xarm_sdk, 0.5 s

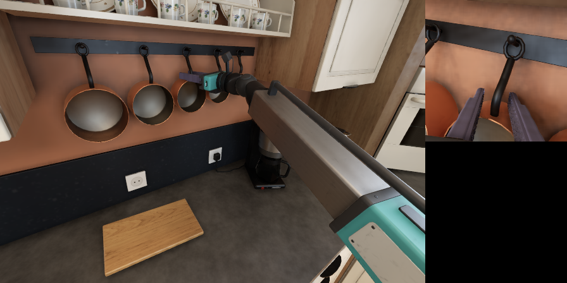R 868 662 545, 43 90 0, 90 -43 5, 40. Camera 101 414 665, 88 15 -46, 19 -98 5
arm.set_servo_cartesian([868.3, 661.7, 544.5, 89.6, -87.1, 154.7])
arm.set_gripper_position(266)

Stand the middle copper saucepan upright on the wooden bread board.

arm.set_servo_cartesian([872.4, 669.1, 540.8, 89.3, -87.1, 155.0])
arm.set_gripper_position(0)
